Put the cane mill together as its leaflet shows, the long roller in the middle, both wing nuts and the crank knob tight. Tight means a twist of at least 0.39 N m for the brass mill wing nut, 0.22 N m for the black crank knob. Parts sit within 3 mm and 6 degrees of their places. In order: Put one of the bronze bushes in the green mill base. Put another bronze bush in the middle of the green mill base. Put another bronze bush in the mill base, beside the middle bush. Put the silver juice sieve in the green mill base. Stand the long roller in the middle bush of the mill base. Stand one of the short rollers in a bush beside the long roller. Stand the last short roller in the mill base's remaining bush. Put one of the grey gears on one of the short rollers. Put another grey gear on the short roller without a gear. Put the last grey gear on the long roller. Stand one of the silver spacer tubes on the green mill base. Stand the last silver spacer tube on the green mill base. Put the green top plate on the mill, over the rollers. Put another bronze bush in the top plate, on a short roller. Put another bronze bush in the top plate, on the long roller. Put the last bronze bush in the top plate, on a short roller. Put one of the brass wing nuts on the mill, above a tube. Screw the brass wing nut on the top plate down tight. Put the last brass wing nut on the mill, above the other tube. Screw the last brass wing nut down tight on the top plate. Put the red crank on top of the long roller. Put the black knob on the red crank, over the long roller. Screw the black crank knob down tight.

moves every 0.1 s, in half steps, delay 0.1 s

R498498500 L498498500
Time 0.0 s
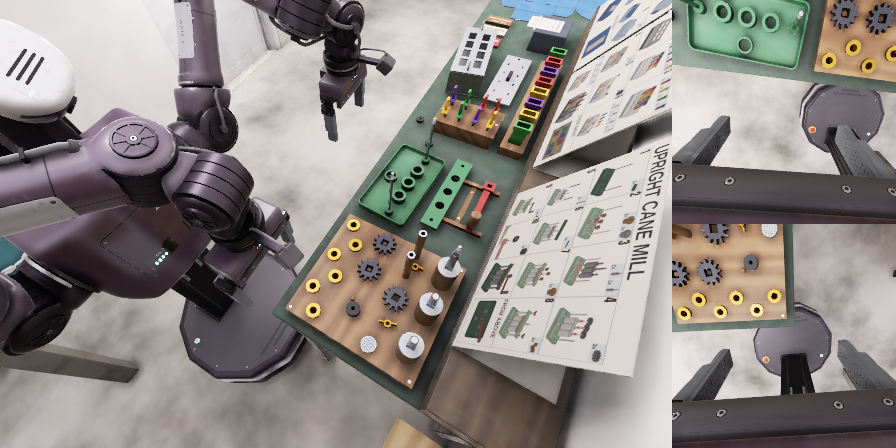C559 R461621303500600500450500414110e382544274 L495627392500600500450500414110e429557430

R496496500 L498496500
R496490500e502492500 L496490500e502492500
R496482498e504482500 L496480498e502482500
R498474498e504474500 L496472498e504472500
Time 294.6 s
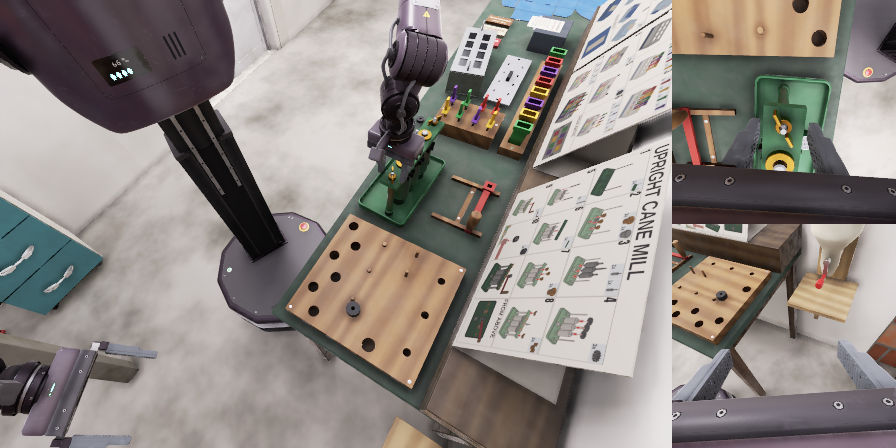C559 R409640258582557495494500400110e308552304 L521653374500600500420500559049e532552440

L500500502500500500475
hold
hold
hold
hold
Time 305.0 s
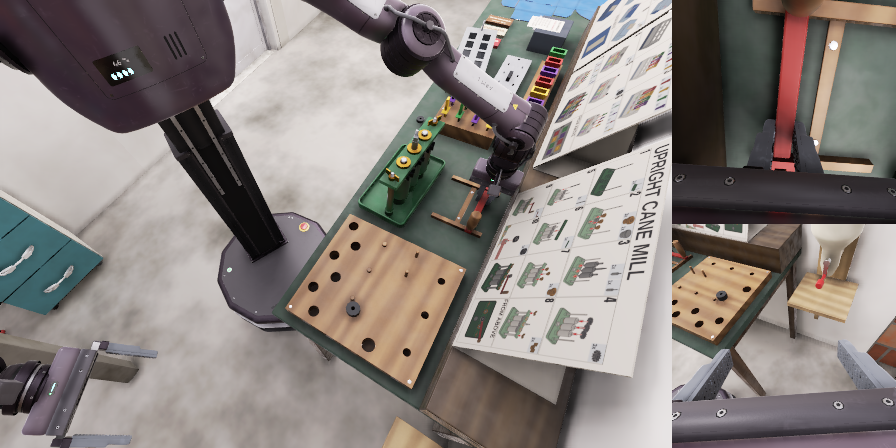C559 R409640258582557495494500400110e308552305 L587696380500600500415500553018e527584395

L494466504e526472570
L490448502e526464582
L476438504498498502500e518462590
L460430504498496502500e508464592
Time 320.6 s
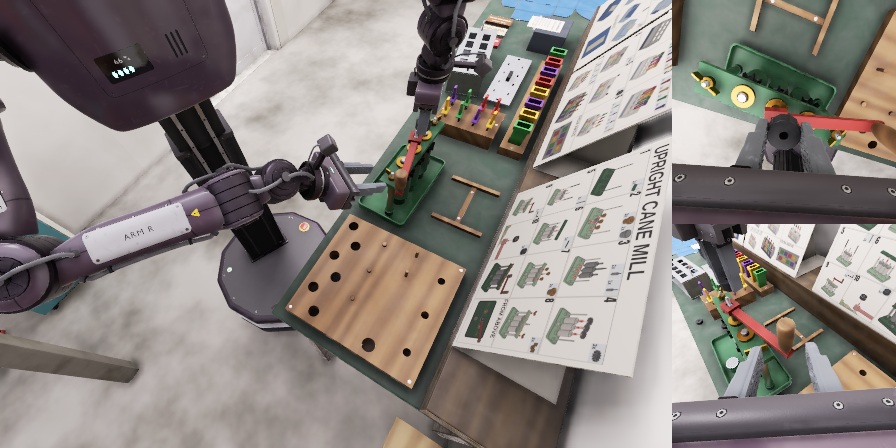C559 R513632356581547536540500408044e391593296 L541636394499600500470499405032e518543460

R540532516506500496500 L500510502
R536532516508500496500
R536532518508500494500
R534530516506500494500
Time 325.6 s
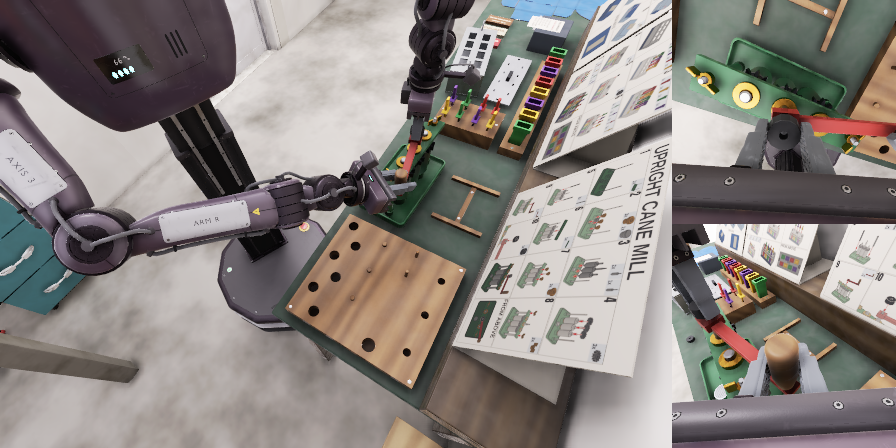C559 R529644362583540539540506409026e402598308 L537642396501600500469500405032e518543461

R500488502490498500500
R502484502486496500500
R502482504486496500500
R500486504490498500500
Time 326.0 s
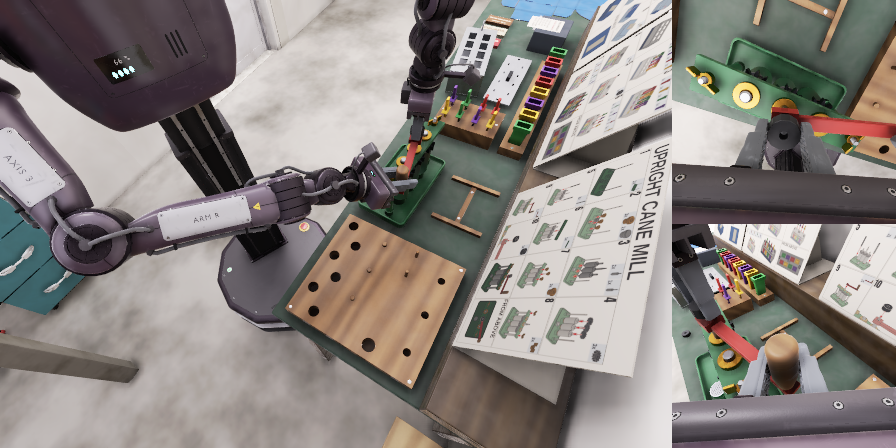C559 R529642363582544537542498409026e404596307 L537642396501600500470500405032e517543461

hold
hold
L498498500500506498500
L498498500500542498500
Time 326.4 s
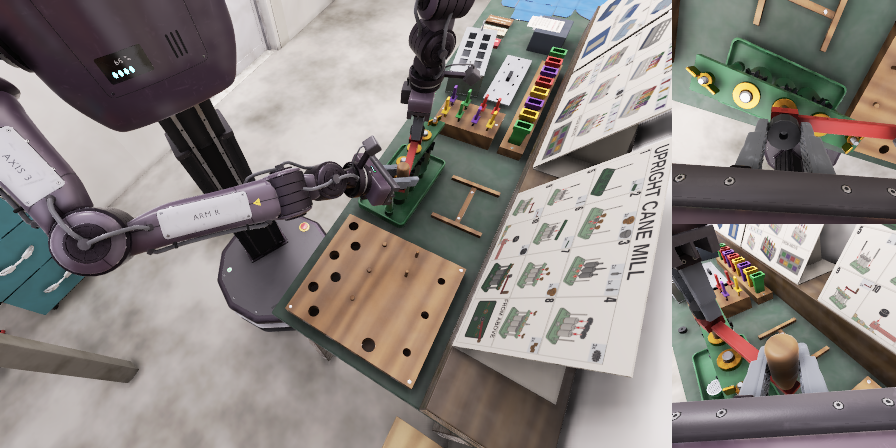C559 R530641363582544536542496409026e404595307 L537642396501600499468500405032e517543461

L498498500502582498500
L498498500502598498500
L498498500502602498500
L498498500502602498500e506502494
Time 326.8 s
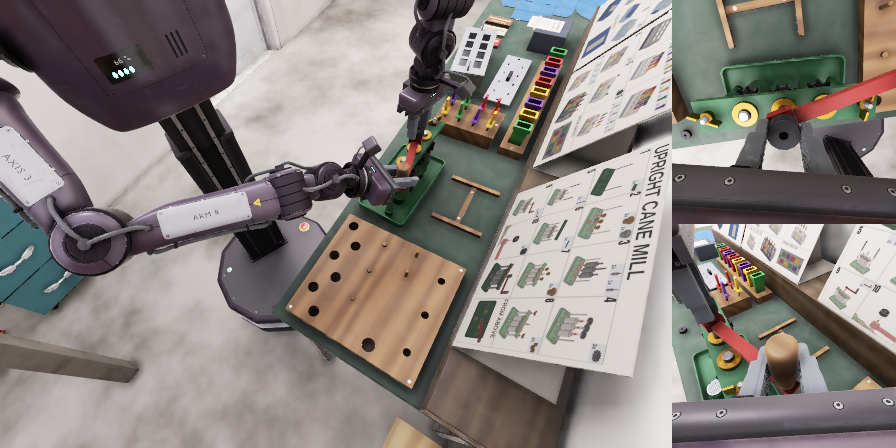C559 R529641363582544536542496409026e404595307 L537642396500600499415500447032e518541461

L498498502502602498500
L498498502502602498500
L498498502502602498500
L498498502502602498500e506504494
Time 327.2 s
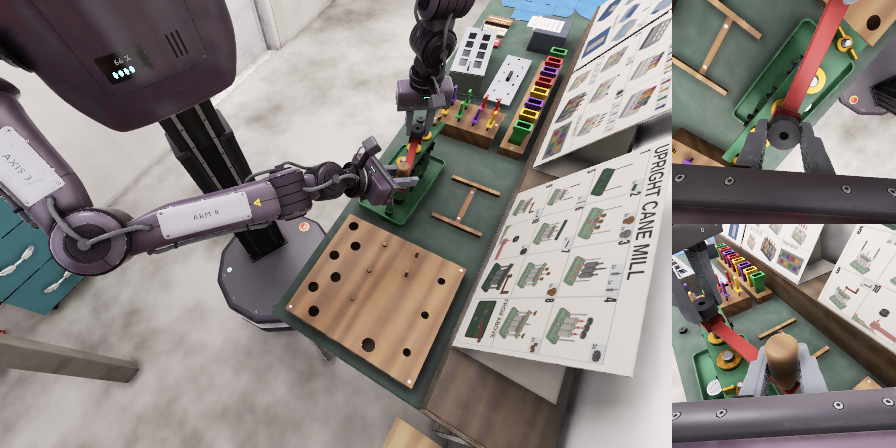C559 R529641363582544536542496409026e404595307 L537642396500600499402500522032e518540460

L498498502502602498500
L498498502502602498500
R498498502 L498498502502602498500
L498498500502602498500
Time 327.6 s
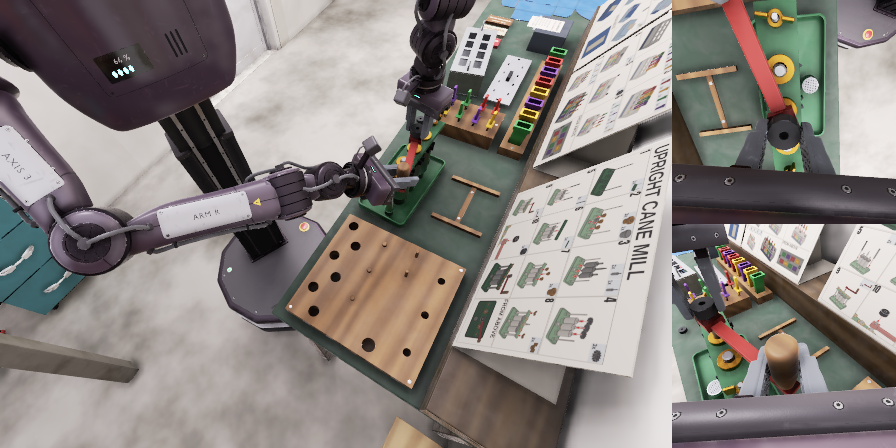C559 R530641363582544536542496409026e404595307 L537642396500600500446500584032e519540460

L498496500502602498500e504504496
L498496502502602498500
L498496502502602500500
L498496502502602498500
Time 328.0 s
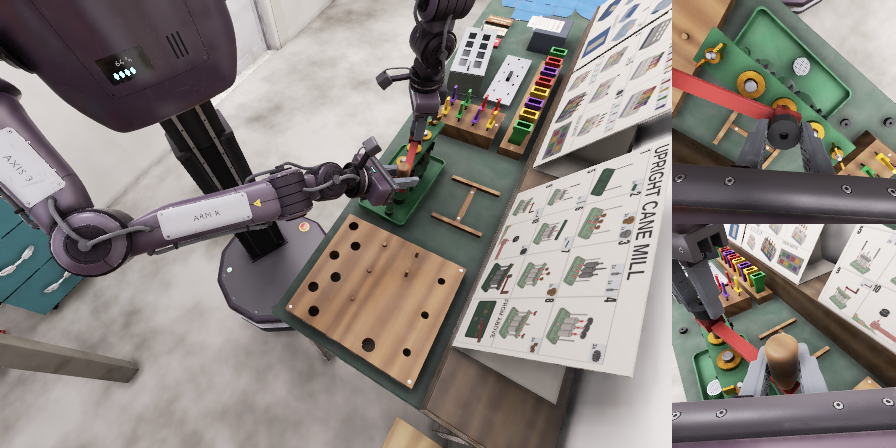C559 R530641363582544536542496409026e404596307 L537642396500600500521500598032e519540459

L498496502502602498500
L498496500504602498500
L498496500504602498500e506506496
L498496502502602498500
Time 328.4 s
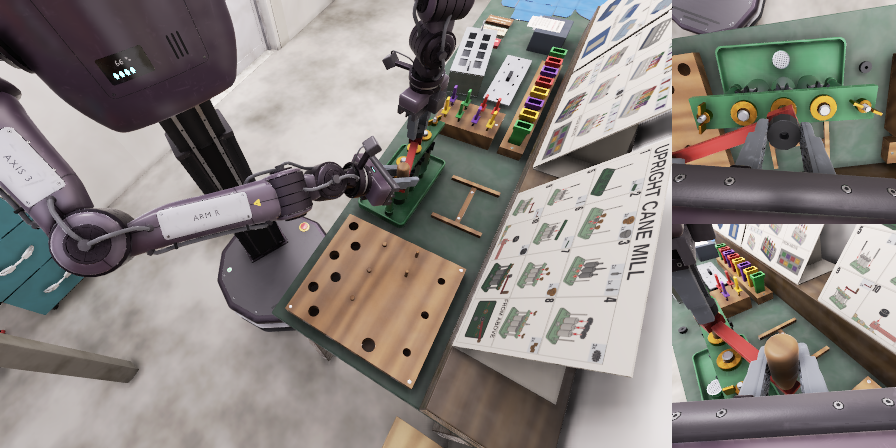C559 R530641363582544536542496409026e404595307 L537642396500600501583499555032e519539459

L498496502502602498500
L498496500504602498500
L498496500504602498500
L498496500502602498500e502504498
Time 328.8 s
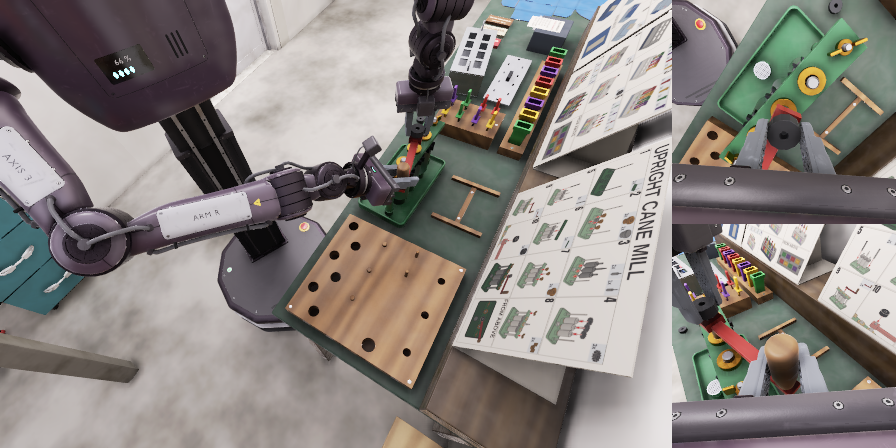C559 R530641363582544536542496409026e404595307 L537642396501600501598499481032e519538459

L498496500502602500500
L498496500502602500500
L498496502502596500500
L498496502502560500500
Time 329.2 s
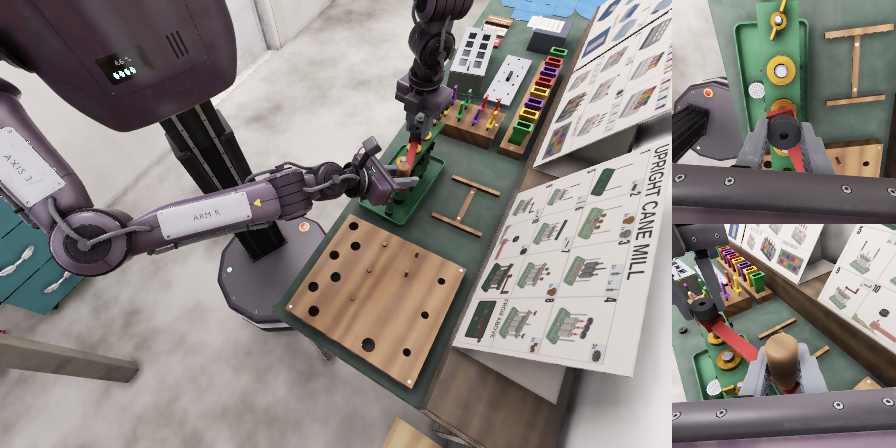C559 R530641363582544536542496409026e404595307 L537643396501600500558500419032e519538459

L498496500502520498500
hold
hold
L498498500
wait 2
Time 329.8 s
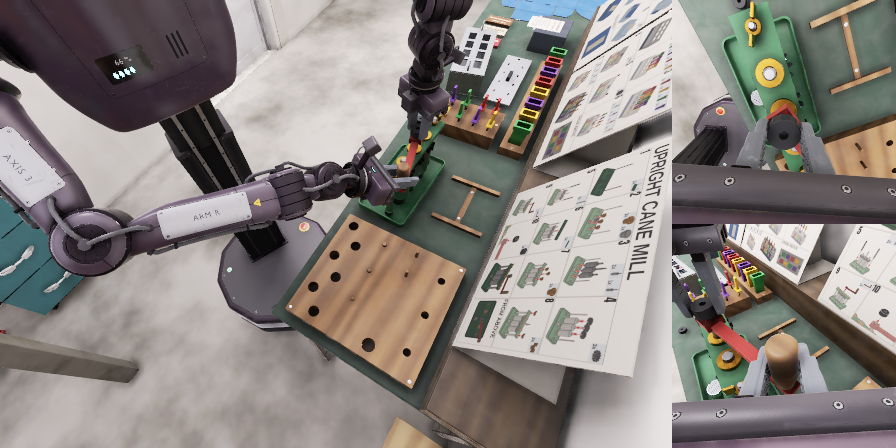C559 R530641363582544536542496409026e404595307 L537643396502600501551500414032e519537458

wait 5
L498498500500492498510
L496498500500454500500
L496496502500414502500
L496496502500396500500
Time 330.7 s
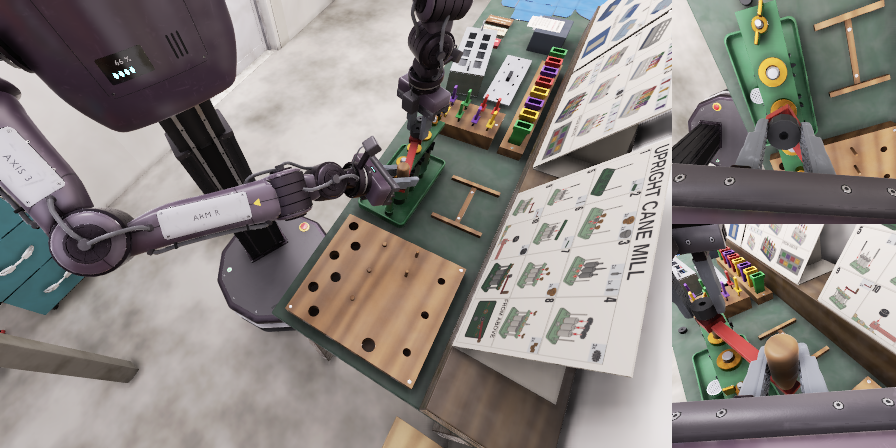C559 R530641363582544536542496409026e404596307 L537642396501600501569500428040e520538458

L498498502500392500500
L496498502500392500500e502510500
L496498502500390500500
L496498502500390500500
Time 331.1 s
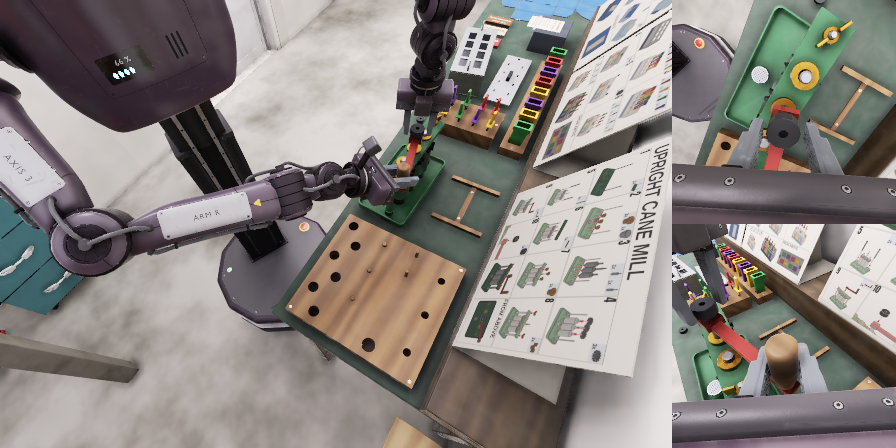C559 R530641363582544536542496409026e404595307 L537642396500600501600500502042e519539459

L496498502500392500500
L498498500502392500500
L498498500502392500500e504510496
L498498500500392500500
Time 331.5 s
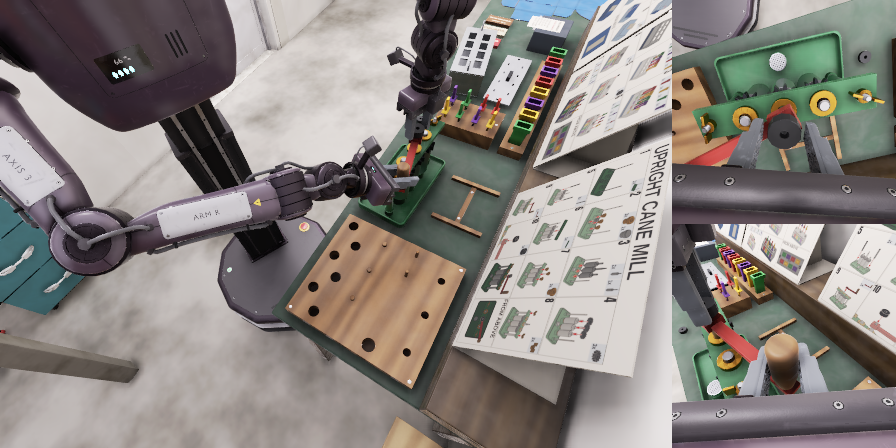C559 R530641363582544536542496409026e404595307 L537642396498600501566500575042e520539458

L496498502500392500500
L496498502500392500500
L496498500500392500500e498508504
L496498500502392500500
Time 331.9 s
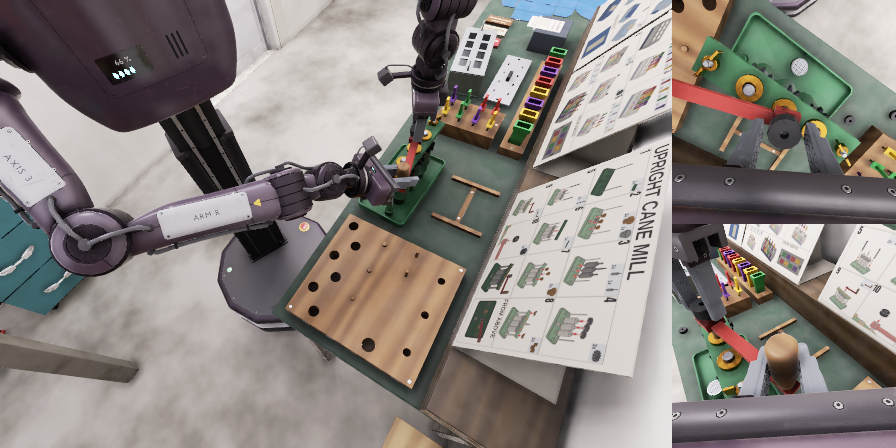C559 R530641363582544536542496409026e404595307 L537642396498600500490500599042e519540460

L498498500502390500500
L498500502500392500500
L498498500500392500500
L498498500500392500500e500508500
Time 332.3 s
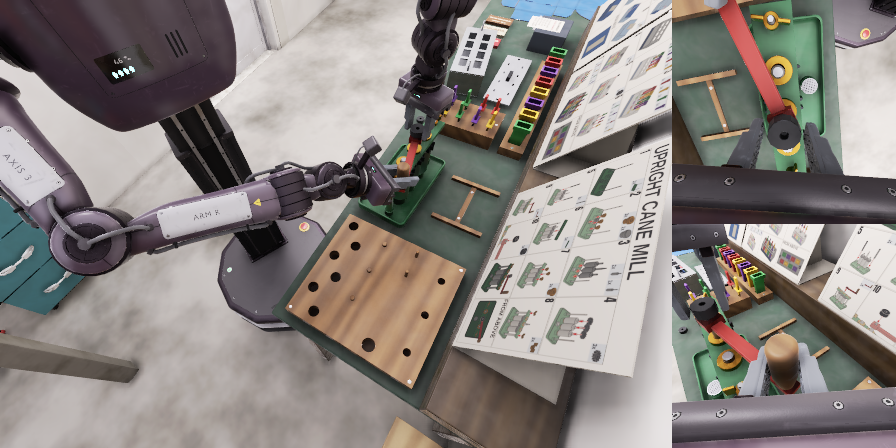C559 R530641363582544536542496409026e404595307 L537642396498600499420499560042e518540460

L498498500500392500500
L498498502500392500500
L496498502502392500500
L496498500502392500500e502508500
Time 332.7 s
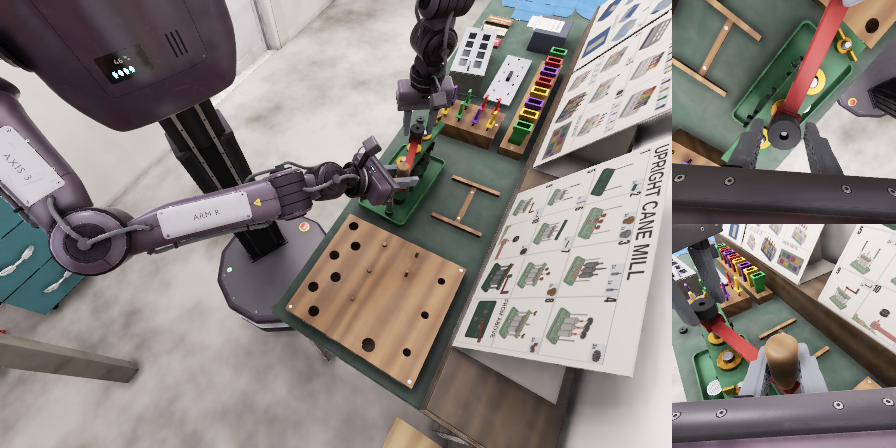C559 R530641363582544536542496409026e404595307 L537642396500600498402499481042e518540461

L498498500500390500500
L498498502500390500500
L498498502500392500500
L498498502500392500500e504508496
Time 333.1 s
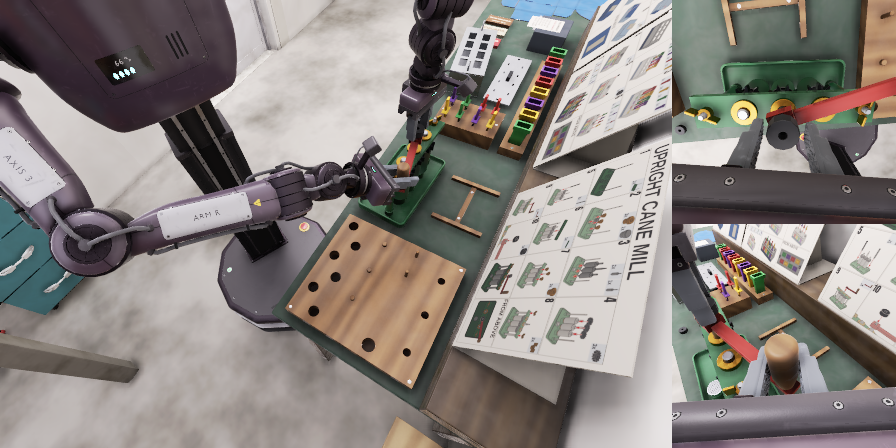C559 R530641363582544536542496409026e404596307 L537642396501600499448499415042e517541461

L498498502500400500500
L498498500500438500500
L496498500500478500500
hold
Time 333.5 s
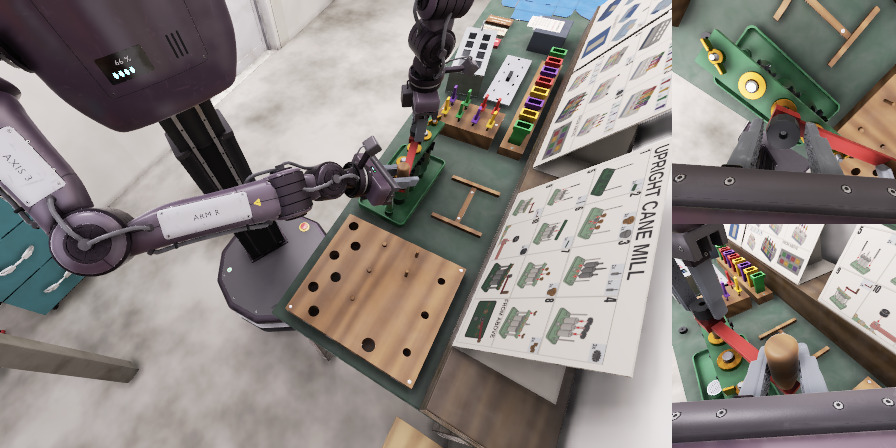C559 R530641363582544536542496409026e404595307 L537642396501600500504500400042e518542461

hold
R494498502502502504510 L496502500500516502460
R490498504504504508503 L496502500500534502460
L498500500500564500460
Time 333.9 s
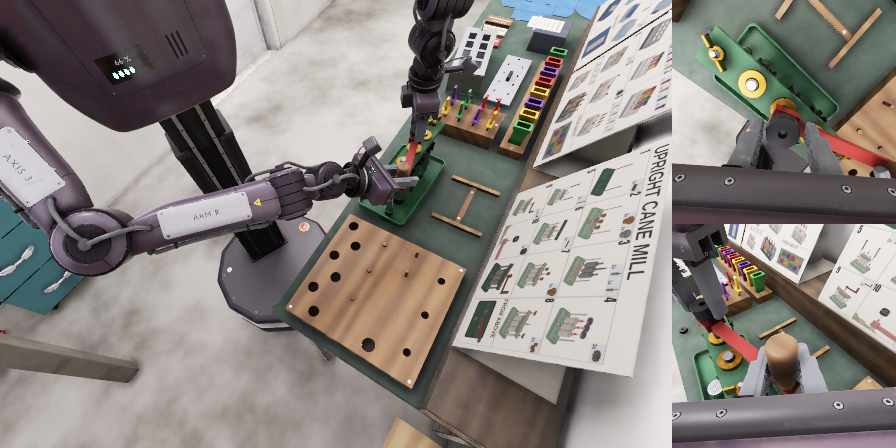C559 R529641363581546536541498409026e404596307 L537643396500600500496500400042e518542461

R494498502502500502500 L496498500500592500500e504502496
L496498500500604500467
L496498500500606500500
L496498500500608500500
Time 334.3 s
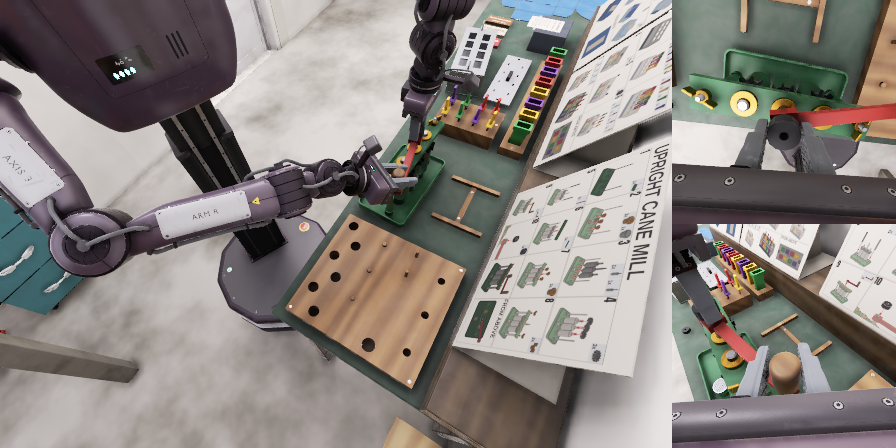C559 R529641363581547536541500409029e404596306 L537643396500600500434500425033e518541460

L496498500500608500500e504502496
L496498500500606500500
L498498500500606500500
L498498500500606500500
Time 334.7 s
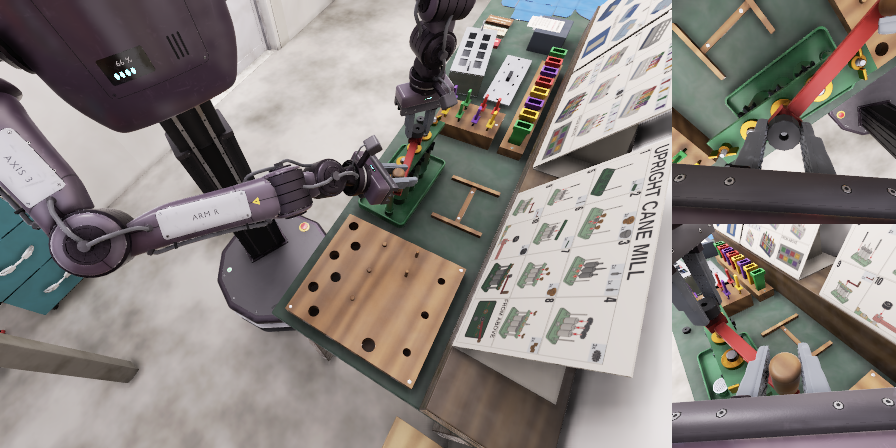C559 R529641363581547536541500409029e404596306 L537643396500600500400500497033e519541460

R498498500 L498498500500606498500
L498498500500606498500e502502500
L498498500500608500500
L498498500498608500500
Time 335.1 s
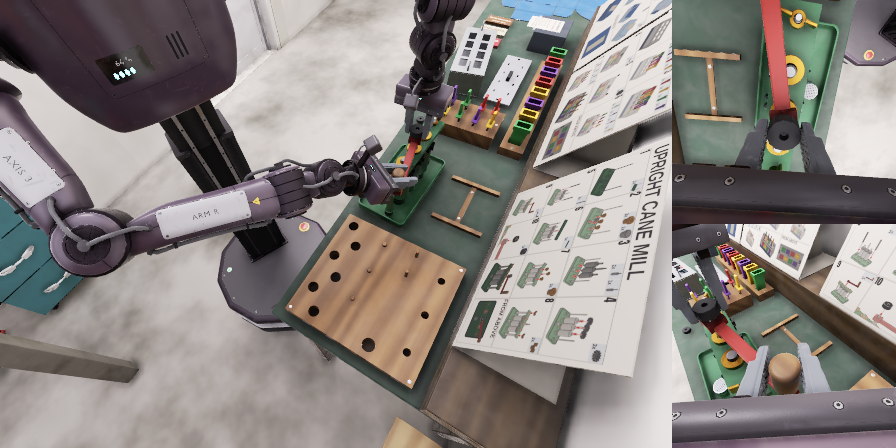C559 R529641363581547536541500409029e404595307 L537643396500600500429500570033e519541459

L496498500498606498500
L498498500498606498500
L498498500498606500500e500500500
L498498498498606500500
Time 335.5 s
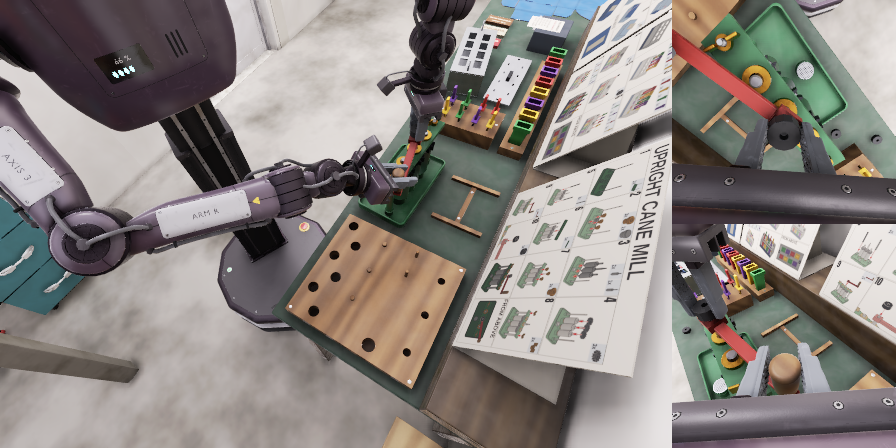C559 R529641363581547536541500409029e404595307 L537643396500600500492500600033e519539459

L498498498498606500500
L498498498498606500500
L496498500498606500500e500498500
L496496500498606500500
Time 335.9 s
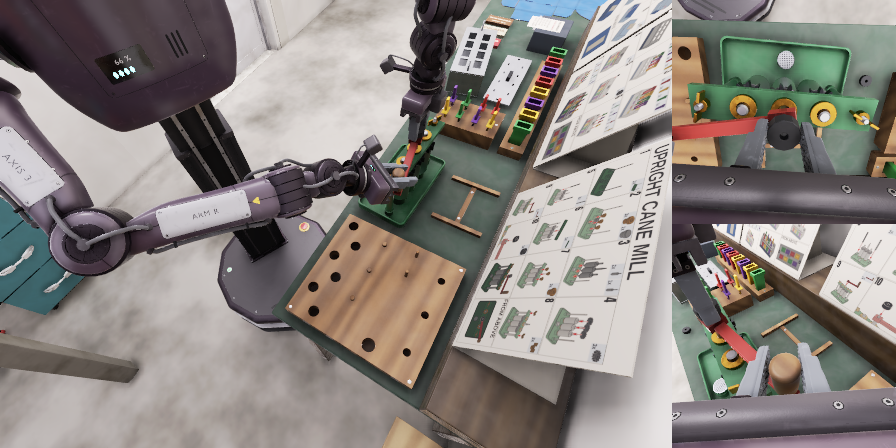C559 R529641363581547536541500409029e404595307 L537643396500600501574500567033e519539459

L496496500498608500500
L496496500498608500500
L496496498498606500500e500502500
L498496498500606500500
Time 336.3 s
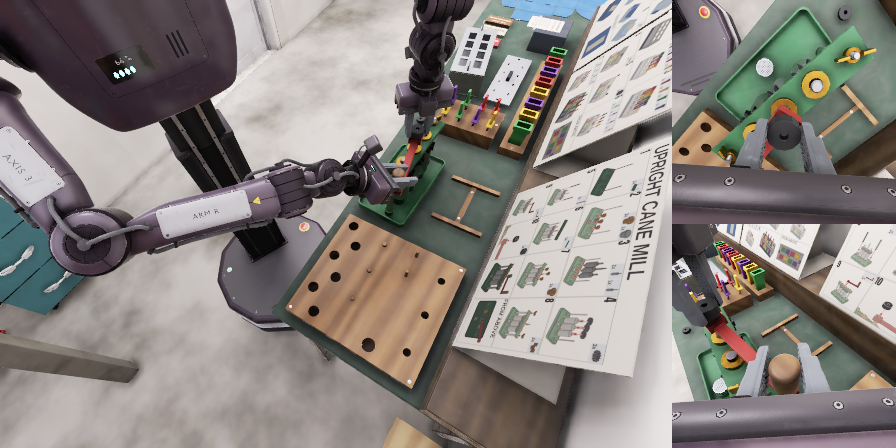C559 R529641363581547536541500409029e404595307 L537643396500600500600500492033e519538459

L498496500500606500500
L496496500500606500500
L496496500500600500500
L498496500500562500500
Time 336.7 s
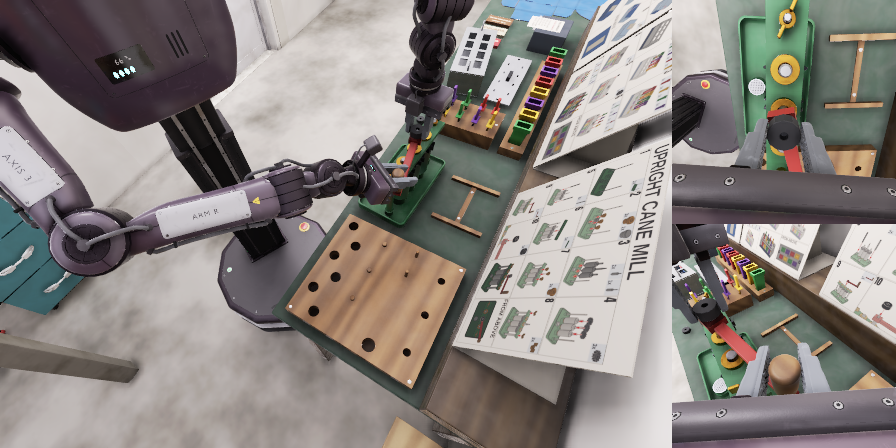C559 R529641363581547536541500409029e404595307 L537643396500600500564500423033e520537458

hold
hold
L496496500500500500500
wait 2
R494498500
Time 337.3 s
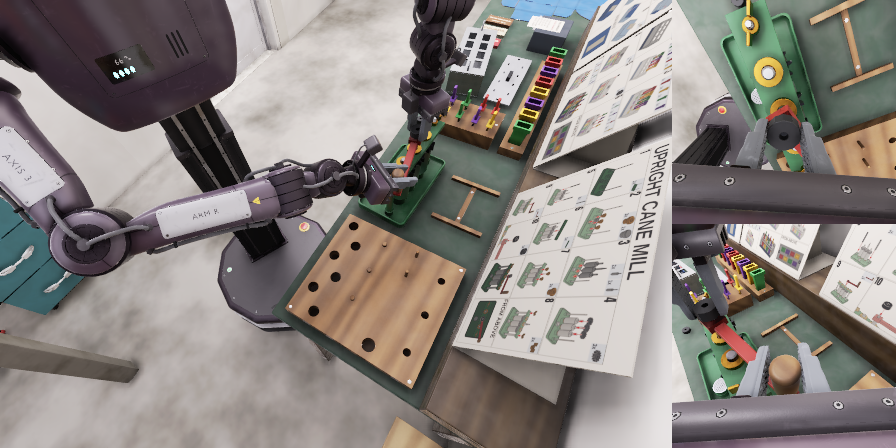C559 R529641363581547536541500409029e404595307 L537643396500600500549500413033e520537458

hold
hold
R496498500
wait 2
L496496502498458500510e496508504
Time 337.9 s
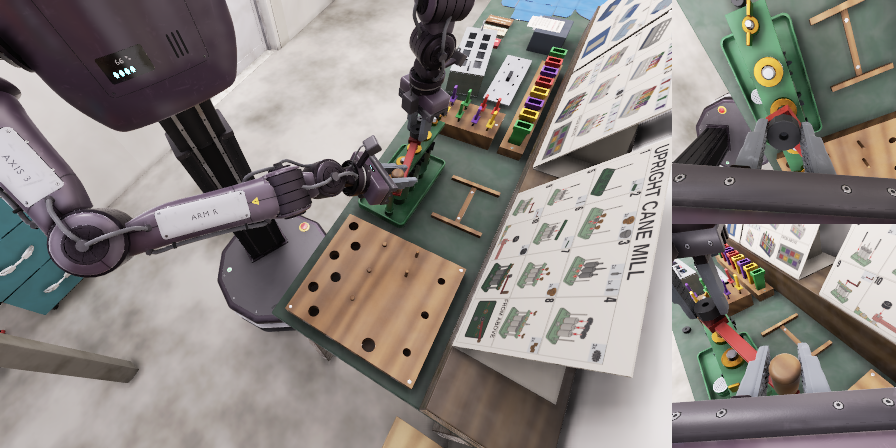C559 R528641363581547536541500409029e403596306 L537643396500600500549500413033e520537458

L496496502498414500509
L498496500500400500500
L498496500500398502500
L496496500500398500500
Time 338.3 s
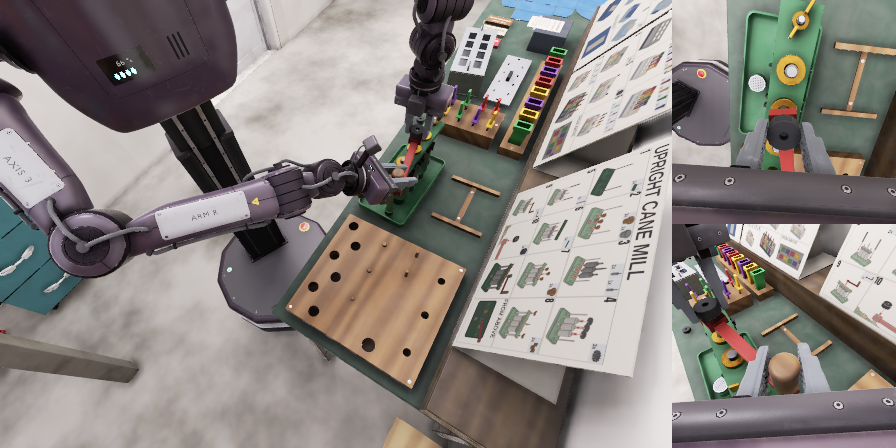C559 R528641363581547536541500409029e403596306 L537643396500600500594500465041e519538458

L496498500500398500500
L498500500500400500500e502510500
L498498502500398500500
L498498500500398500500
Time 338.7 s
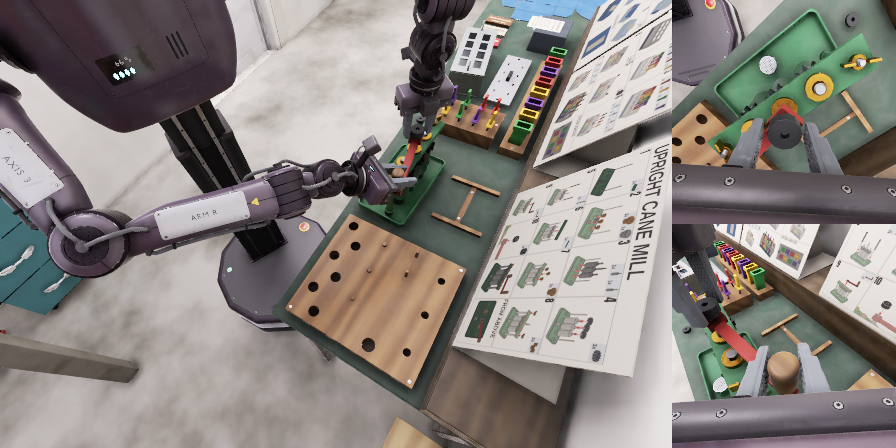C559 R528641363581547536541500409029e404596306 L537643396500600500591500541042e519539459

L496498502500400500500
L496498500500398500500
L496498500500398500500e500508502
L498498500500398500500
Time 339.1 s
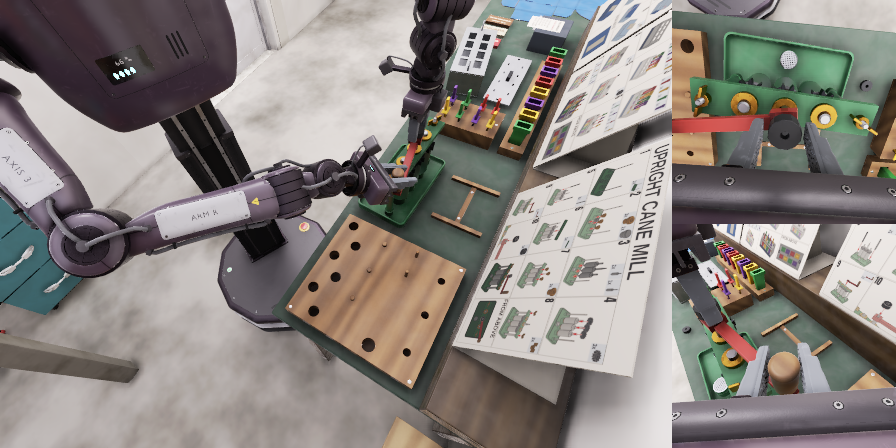C559 R528641363581547536541500409029e404596306 L536643396500600499536501593042e519539459

L498498502500400500500
L496498502500400500500
L496498500500398500500
L498498500500398500500e502510498
